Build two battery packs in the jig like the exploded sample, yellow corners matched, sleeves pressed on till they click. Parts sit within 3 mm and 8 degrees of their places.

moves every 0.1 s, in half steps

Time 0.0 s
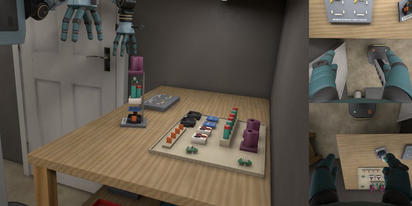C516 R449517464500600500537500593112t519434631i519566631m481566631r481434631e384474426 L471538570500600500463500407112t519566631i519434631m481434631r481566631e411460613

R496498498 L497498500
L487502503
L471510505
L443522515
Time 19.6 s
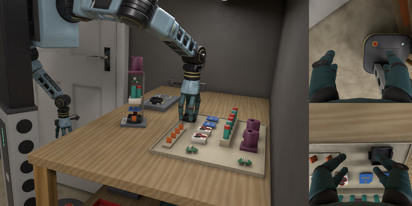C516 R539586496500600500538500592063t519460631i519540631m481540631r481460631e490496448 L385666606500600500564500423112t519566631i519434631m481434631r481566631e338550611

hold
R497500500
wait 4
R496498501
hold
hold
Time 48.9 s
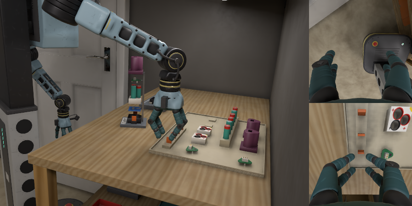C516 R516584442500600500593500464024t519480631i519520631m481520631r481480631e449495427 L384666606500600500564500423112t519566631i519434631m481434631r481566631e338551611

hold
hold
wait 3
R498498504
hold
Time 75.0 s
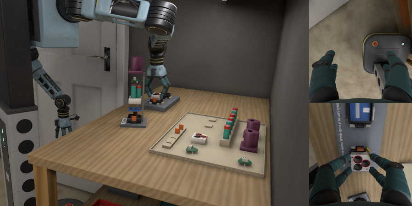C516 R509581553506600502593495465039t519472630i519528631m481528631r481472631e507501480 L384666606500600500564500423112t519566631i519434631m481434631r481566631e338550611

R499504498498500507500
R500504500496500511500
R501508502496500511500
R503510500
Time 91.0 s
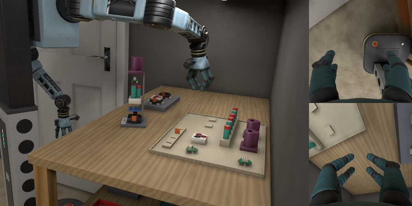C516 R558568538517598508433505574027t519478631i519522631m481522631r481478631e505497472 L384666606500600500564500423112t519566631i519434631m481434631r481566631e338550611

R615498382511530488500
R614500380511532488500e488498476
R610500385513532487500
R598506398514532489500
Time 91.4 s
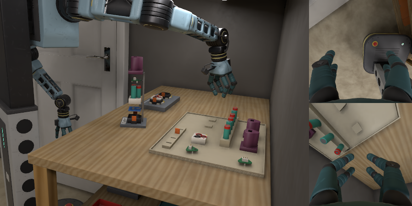C516 R575568520524597511446504584027t519478631i519522631m481522631r481478631e504498468 L384666606500600500564500423112t519566631i519434631m481434631r481566631e338550611

R580516415514528489500
R553524445509522492500
R529530469505514493500
R510522490
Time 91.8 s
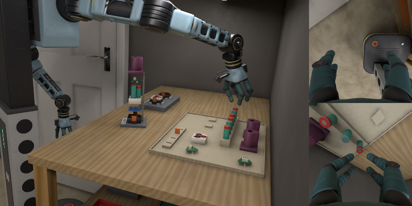C516 R588572506530594514460500592027t519478631i519522631m481522631r481478631e504500469 L385666606500600500564500423112t519566631i519434631m481434631r481566631e338550611

R502512499
hold
hold
hold
hold
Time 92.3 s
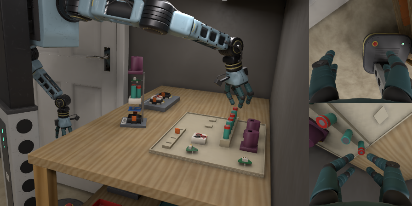C516 R589574506532594513461500592027t519478631i519522631m481522631r481478631e504501469 L384666606500600500564500423112t519566631i519434631m481434631r481566631e338550611

hold
R494498502
R495496504
hold
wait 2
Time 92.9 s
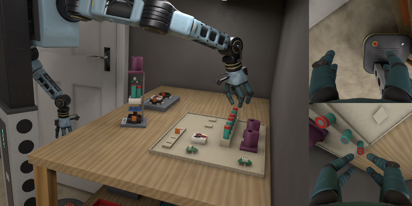C516 R589574506532594513461500592027t519478631i519522631m481522631r481478631e504500469 L384666606500600500564500423112t519566631i519434631m481434631r481566631e338550611

R496504501
R496512501
R496520501
R497522500
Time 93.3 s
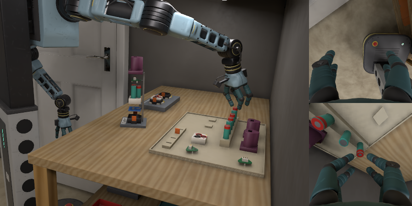C516 R588576507531594513461500592027t519478631i519522631m481522631r481478631e504501470 L384666606500600500564500423112t519566631i519434631m481434631r481566631e338550611

R497518500
R497512500t500505500i500495500m500495500r500505500
R497506500m500490500r500509500
R497504500t500505500i500495500m500496500r500504500
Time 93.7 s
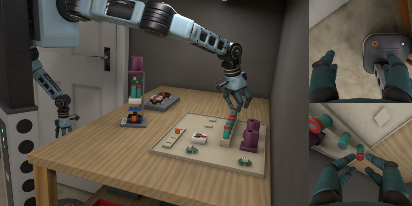C516 R589578506532594513461500592021t519482631i519519631m481518631r481481631e504502470 L384666606500600500564500423112t519566631i519434631m481434631r481566631e338550611

Rt500505500i500495500m500496500r500504500
Rt500501500i500499500m500499500r500501500
Rt500503499i500494498m500494498r500506498
R498494501t500507497i500488495m500488496r500512496
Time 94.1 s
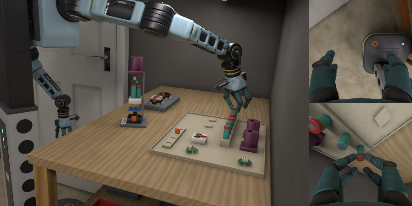C516 R588579506532594513461500592015t519484631i519516631m481513630r481487630e504502471 L384666606500600500564500423112t519566631i519434631m481434631r481566631e338550611

R498480501t500510496i500484493m500485494r500515494
R496460501500502500500
R488434504500514500500t500510497i500484494m500492497r500508497
R476416512500528500500t500510496
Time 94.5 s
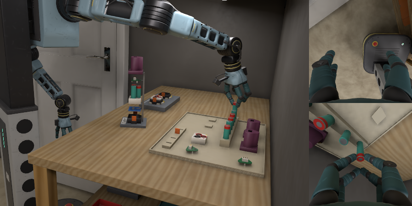C516 R588572507532594512465500594013t519485630i519515630m481506628r481494628e504501469 L385666606500600500564500423112t519566631i519434631m481434631r481566631e338550611

R446416528500546500500
R416430545500558500500
R388454562500568500500
R370474571500570500500e497486490
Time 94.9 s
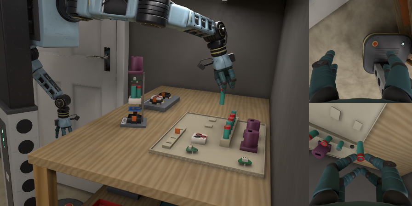C516 R575561515534594501497500600013t519486630i519515631m481506628r481494628e501496462 L384666606500600500564500423112t519566631i519434631m481434631r481566631e338550611

R361488576500572500500e506488508
R358494579500572500500
R357498577501572502500
R357498577500572503500
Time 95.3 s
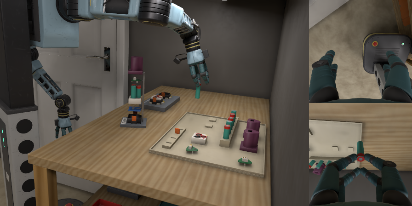C516 R552560528533594488537499593013t519486630i519515631m481506628r481494628e502495465 L384666606500600500564500423112t519566631i519434631m481434631r481566631e338550611

R357500577500572503500
R358500579500572503500
R359500577498572501500
R366502572500572500500e521510593
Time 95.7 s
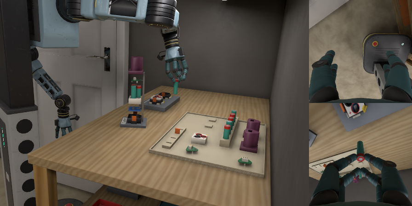C516 R529560541525594476571500571013t519486630i519515631m481506628r481494628e507497477 L384666606500600500564500423112t519566631i519434631m481434631r481566631e338550611

R381510563500572500500
R402520551500570503500
R434530533500552503500
R464532516
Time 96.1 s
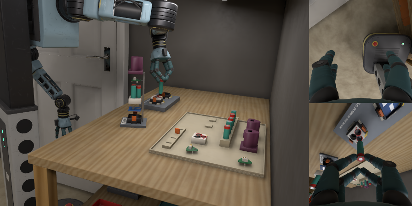C516 R515563548515594469590500543013t519486630i519515631m481506628r481494628e509499490 L384666607500600500564500423112t519566631i519434631m481434631r481566631e338550611

R485524504
R494512499
hold
hold
hold
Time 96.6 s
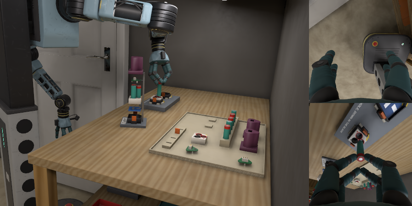C516 R513566549513594468592500539013t519486630i519515631m481506628r481494628e509501492 L384666606500600500564500423112t519566631i519434631m481434631r481566631e338550611

hold
hold
R500500497
hold
R500500497
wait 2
R497500500502500499500
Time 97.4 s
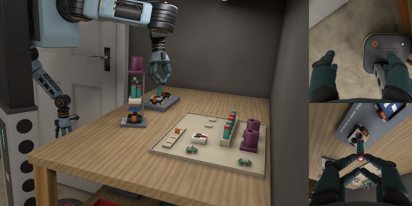C516 R514566549513594468592500539013t519486630i519515631m481506628r481494628e509501491 L384666606500600500564500423112t519566631i519434631m481434631r481566631e338550611

R498500501501498494500
R500502503
R498504501
R498506501500498497500
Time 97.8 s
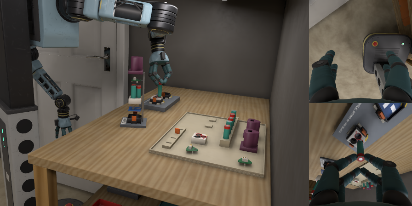C516 R514567549516594469592498540013t519486630i519515631m481506628r481494628e509501492 L384666606500600500564500423112t519566631i519434631m481434631r481566631e338550611

R497508500
R499510498
R499512498
R499512498
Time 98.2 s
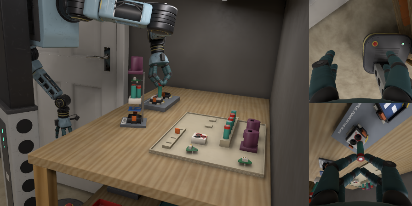C516 R514569549517593469591497541013t519486630i519515631m481506628r481494628e509502492 L384666606500600500564500423112t519566631i519434631m481434631r481566631e338550611

R499512498
R499510498
R499510498t500509497i500483493
R499510498
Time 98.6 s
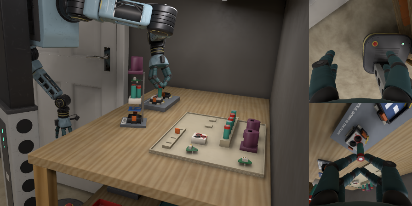C516 R514571550517593469591497541013t519486630i519515631m481506628r481494628e509503492 L384666606500600500564500423112t519566631i519434631m481434631r481566631e338550611

R499512498
R497510500
hold
hold
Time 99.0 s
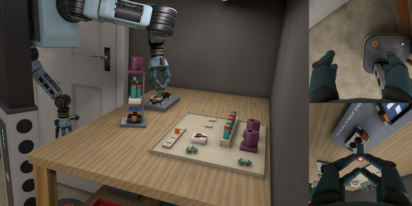C516 R514573550517593469591497541013t519486630i519515631m481506628r481494628e509503493 L384666606500600500564500423112t519566631i519434631m481434631r481566631e338550611

hold
R499500498t500507498i500487495m500494497r500506497
Rt500502499i500496498m500498499r500502499
Rt500499500i500501500m500501500r500499500
Rt500497500i500503500m500503500r500497500
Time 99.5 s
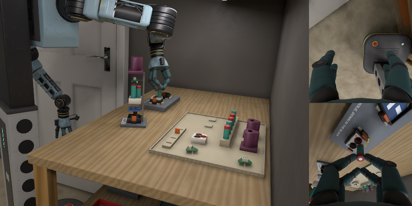C516 R514573550517594469591497541016t519484631i519516631m481507628r481493629e509504493 L384666606500600500564500423112t519566631i519434631m481434631r481566631e338550611

R499500498t500496500i500504500m500505500r500495500
R500498497500502500500m500504500r500496500
R502484493500508500500t500499500m500504501r500496501
R510470487500520497500t500498500i500503500m500508501r500492501
